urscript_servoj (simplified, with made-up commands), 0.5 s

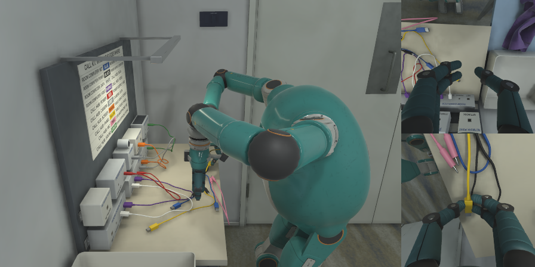R joints 86 74 -83 136 80 -76 93, 325 -213 45, -1 -3 -100, 98 -19 0, 8, tips 0 -13 145, 12 13 146, -12 13 147. L joints 100 86 -73 131 102 -85 -22, 364 238 183, 4 0 -100, 1 100 0, 23, tips 0 20 145, 12 -20 146, -12 -19 147. Torso joints 460. Base. Camera 339 1010 682, 2 -93 -38, -100 -2 -1
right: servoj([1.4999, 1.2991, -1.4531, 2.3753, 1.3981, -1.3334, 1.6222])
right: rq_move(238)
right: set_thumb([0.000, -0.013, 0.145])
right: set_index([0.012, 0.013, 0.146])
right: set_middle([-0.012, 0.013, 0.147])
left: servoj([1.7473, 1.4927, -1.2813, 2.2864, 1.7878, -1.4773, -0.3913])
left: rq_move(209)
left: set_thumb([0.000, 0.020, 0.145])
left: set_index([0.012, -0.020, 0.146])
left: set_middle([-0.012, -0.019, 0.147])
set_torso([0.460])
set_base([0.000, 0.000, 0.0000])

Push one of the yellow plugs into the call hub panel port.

right: servoj([1.6403, 1.3505, -1.3960, 2.4357, 1.5714, -1.3922, 1.3262])
right: rq_move(255)
right: set_thumb([0.000, 0.012, 0.132])
right: set_index([0.012, -0.006, 0.137])
right: set_middle([-0.012, -0.007, 0.138])
left: servoj([1.7424, 1.4904, -1.2846, 2.2849, 1.7847, -1.4744, -0.3922])
left: rq_move(208)
left: set_thumb([0.000, 0.021, 0.145])
set_torso([0.461])
set_base([0.000, 0.000, 0.0001])
